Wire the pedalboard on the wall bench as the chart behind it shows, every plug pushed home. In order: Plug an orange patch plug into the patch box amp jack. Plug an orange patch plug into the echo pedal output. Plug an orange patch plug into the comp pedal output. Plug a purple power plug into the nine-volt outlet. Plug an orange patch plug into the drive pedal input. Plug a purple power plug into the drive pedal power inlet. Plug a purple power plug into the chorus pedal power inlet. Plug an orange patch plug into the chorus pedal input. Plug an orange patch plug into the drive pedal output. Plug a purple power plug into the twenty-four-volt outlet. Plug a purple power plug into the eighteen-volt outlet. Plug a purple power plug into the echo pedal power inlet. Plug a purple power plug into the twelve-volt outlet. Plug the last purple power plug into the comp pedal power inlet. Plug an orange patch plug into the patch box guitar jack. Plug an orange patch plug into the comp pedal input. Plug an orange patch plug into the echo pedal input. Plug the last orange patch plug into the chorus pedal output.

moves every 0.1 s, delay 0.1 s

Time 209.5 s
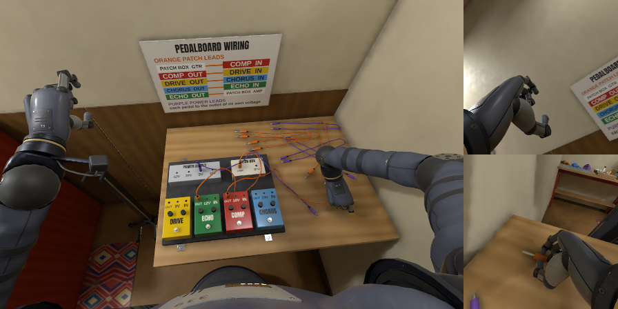C555 R607687319545589504508500400002t518534606i519557607m507544565r490542558l478541553e604592294 L415582336490551586506586450033t516486610i515420610m506457574r490460566l479461560e389617219 E494555

R496471500t501510496
R497482500t501509496m500501499r499501499
R499494500500500499500t501511494i501489494
Rt501510495m500500499r500501499
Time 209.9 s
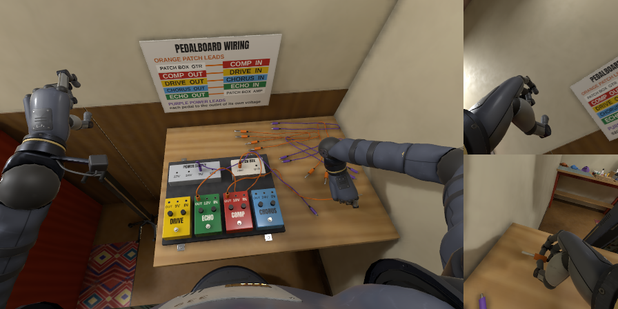C555 R605677319545589504508500400002t518534606i519557608m507545563r490543557l478542551e610585294 L415582336490551586506586450033t516486610i515420610m506457574r490460566l479461560e389617219 E494555

Rt501509495i502491495
R499499499500500501500t501509496r500500499
R491493494500503504500
R482485488500507507500
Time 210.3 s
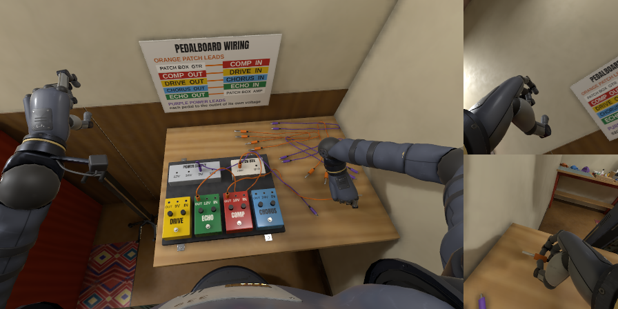C555 R603676318543590503506500400002t517534606i519557608m507545563r490543556l478542551e611585293 L415582336490551586506586450033t516486610i515420610m506457574r490460566l479461560e389617219 E494555

R474477483500510509500
R468472481501512512500t502510495i502490495
R464470483501513513500t502512493i502488493
R462470486501514513500t502514492i503486492
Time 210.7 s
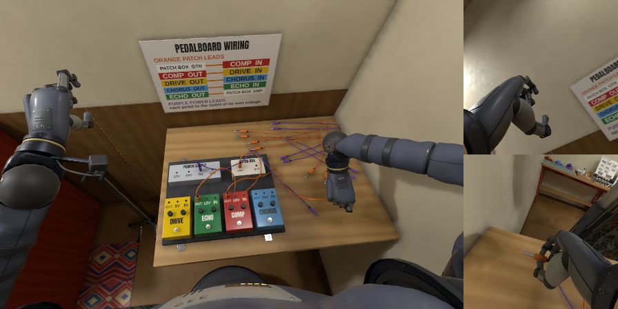C555 R592667311531595499492501400002t518534606i519557608m507545563r490543556l478542551e616581289 L415582336490551586506586450033t516486610i515420610m506457574r490460566l479461560e389617219 E494555

R460471490502514513500t502516491i501484490
R459471493503514513500t503518489i500483488
R458472497503514513500t504520488i504482488e507489495
R458473501504513513500t503520488
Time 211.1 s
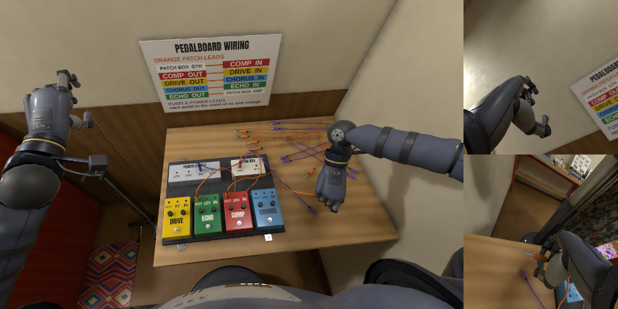C555 R574654307512599498471502404002t517534606i519556607m507545563r490543556l478542551e622576284 L415582336490551586506586450033t516486610i515420610m506457574r490460566l479461560e389617219 E494555

R457474505505513513500i504482488
R457475508505514513500
R457476511506514512500
R457477514506513512500
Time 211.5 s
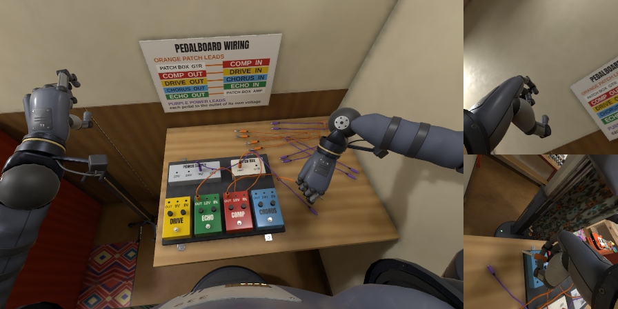C555 R554643310494600505452501412001t518535606i519556608m507545563r490543556l478542551e623573283 L415582336490551586506586450033t516486610i515420610m506457574r490460566l479461560e389616219 E494555

R456479517507513512500
R456481519508513511500
R456483520508513511500e493501510
R459486519508513510500
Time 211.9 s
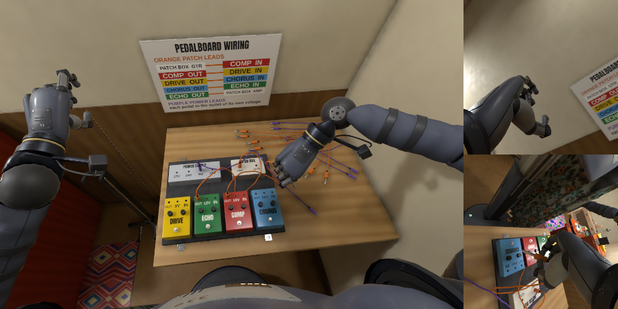C555 R534634317480596518436501423001t518535606i519556608m507545563r490543556l478542551e621574286 L415582336490551586506586450033t516486610i515420610m506457574r490460566l479461560e389616219 E494555

R474492511506508506500
R491497504
Rt503518490i504483489
Rt502513493i503487493m500500499l500501499
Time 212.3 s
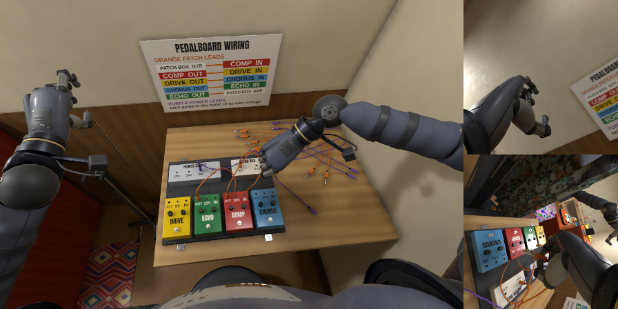C555 R525630322475593526429501430001t518535606i519556608m507545563r490543556l478542551e619575289 L415582336490551586506586450033t516486610i515420610m506457574r490460566l479461560e389616219 E494555

Rt502509495i502491495r500501499
hold
Rt501509496
Rm500500501l501499501
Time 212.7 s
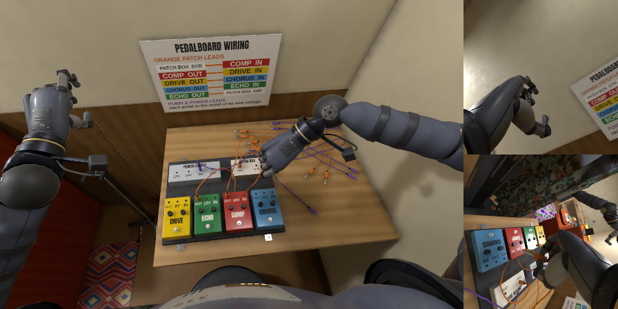C555 R525631322475593526429501430002t519534606i519557608m507545562r490544555l478543550e619575289 L415582336490551586506586450033t516486610i515420610m506457574r490460566l479461560e389616219 E494555

hold
hold
hold
hold
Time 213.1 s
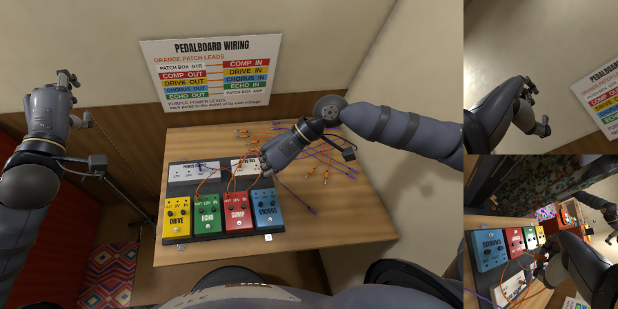C555 R525631322475593526429501430002t518534606i519557608m507545563r490544555l478542551e619575289 L415582336490551586506586450033t516486610i515420610m506457574r490460566l479461560e389616219 E494555

hold
hold
hold
hold
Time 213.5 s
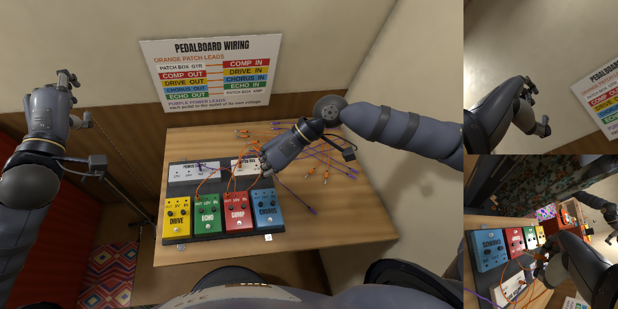C555 R525631322475593526429501430002t518534606i519557608m507545563r490544555l478542551e619575289 L415582336490551586506586450033t516486610i515420610m506457574r490460566l479461560e389616219 E494555

hold
hold
hold
hold
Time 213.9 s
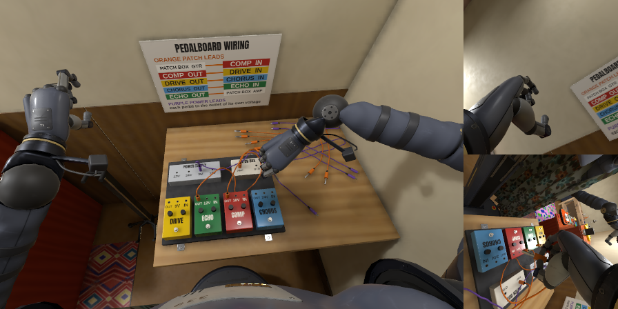C555 R525631322475593526429501430002t518534606i519557608m507545563r490544555l478542551e619575289 L415582336490551586506586450033t516486610i515420610m506457574r490460566l479461560e389616219 E494555

hold
hold
hold
hold
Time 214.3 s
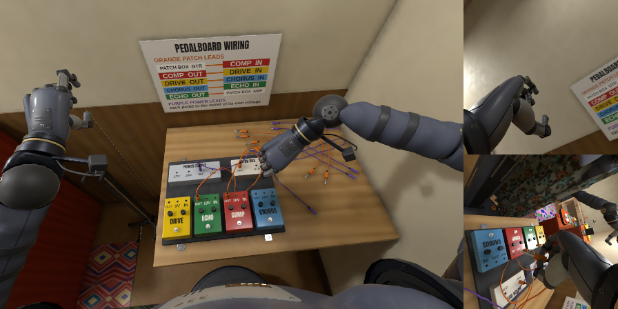C555 R525631322475593526429501430002t518534606i519557608m507545563r490544555l478542551e619575289 L415582336490551586506586450033t516486610i515420610m506457574r490460566l479461560e389616219 E494555

hold
hold
hold
hold
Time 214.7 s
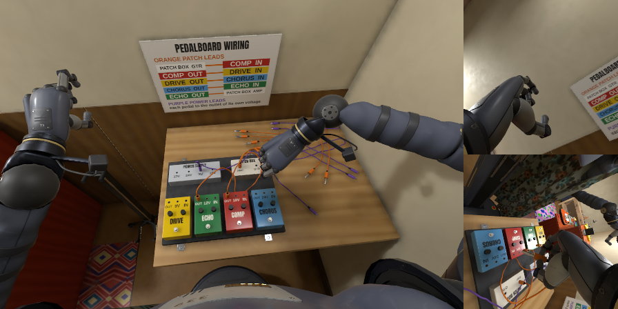C555 R525631322475593526429501430002t518534606i519557608m507545563r490544555l478542551e619575289 L415582336490551586506586450033t516486610i515420610m506457574r490460566l479461560e389616219 E494555

hold
R490501493503503502500
R480502486506507504500
R471502480508510506500t502510495r500499501
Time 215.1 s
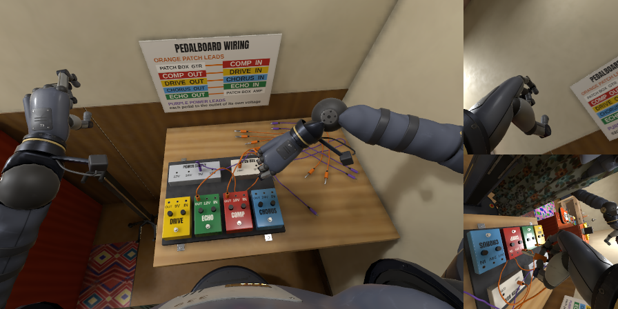C555 R522631320474592530427501432002t518534606i519557608m507545563r490544555l478542551e619575288 L415582336490551586506586450033t516486610i515420610m506457574r490460566l479461560e389616219 E494555

R465501477509512507500t502512493i502488493
R463501477510512507500t502514492i502486492
R463502478510511507500t502517490i503484490e487528501
R461505481511511507500t502519489i504483488e479547496
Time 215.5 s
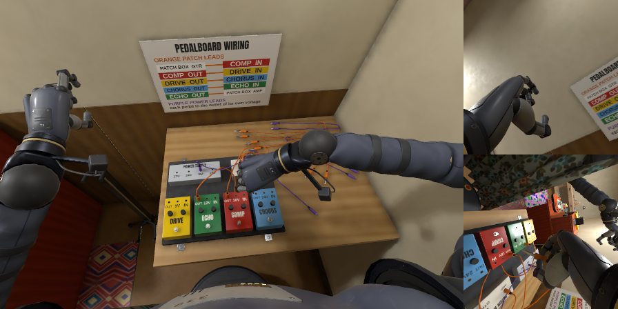C555 R508631311472584547416502446002t519534606i519557608m507545563r490543556l478542551e617580288 L415582336490551586506586450033t516486610i515420610m506457574r490460566l479461560e389616219 E494555

R459507485512513507500t502520488i504482487e470558492
R458508490512514506500e461561489
R457509493512513506500
R457512497513513505500
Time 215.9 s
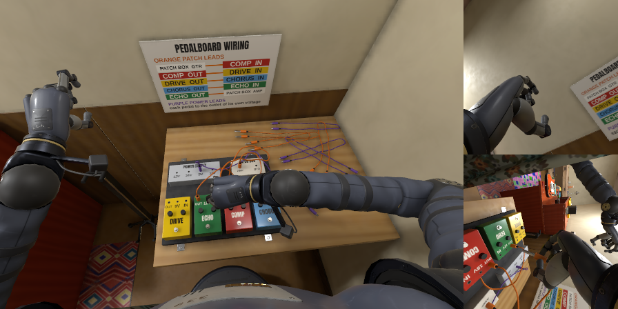C555 R490634306475572564407501462002t518535606i519557608m507545563r490543556l478542551e604602286 L415582336490551586506586450033t516486610i515420610m506457574r490460566l479461560e389617219 E494555

R458514501513514504500
R460516506513514503500
R462518511513513503500
R465522515514513502500
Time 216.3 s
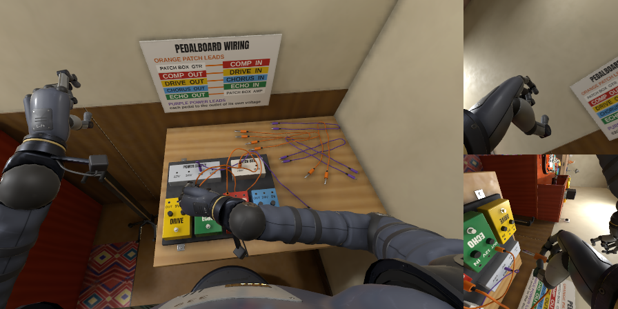C555 R472640308485558580402500481001t518535606i519557608m507545563r490543556l478542551e583624275 L415582336490551586506586450033t516486610i515420610m506457574r490460566l479461560e389617219 E494555

R468527518514513501500
R474534518512512501500e463513482
R481540517511511501500e469509486
R489539511509508500500
